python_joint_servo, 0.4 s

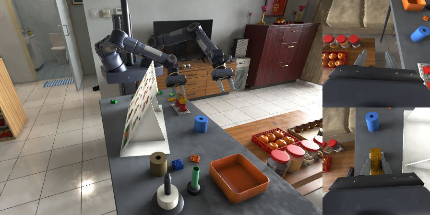R joints -10 78 36 69 66 -61 97, 676 64 77, 72 -10 -68, -14 -99 -1, 30. L joints 27 63 33 57 128 -23 -1, 782 297 110, 72 -14 -68, -19 -98 0, 54. Torso joints 478. Base. Camera 1441 -416 483, -80 38 -47, 44 90 -2
right.servo_j([-0.177, 1.358, 0.635, 1.202, 1.145, -1.064, 1.691])
right.gripper.move(0.030)
left.servo_j([0.466, 1.096, 0.576, 0.995, 2.232, -0.394, -0.018])
left.gripper.move(0.054)
torso.move(0.478)
base.move(0.000, 0.000, 0.000)

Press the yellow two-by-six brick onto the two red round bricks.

right.servo_j([-0.176, 1.368, 0.631, 1.192, 1.138, -1.056, 1.692])
right.gripper.move(0.000)
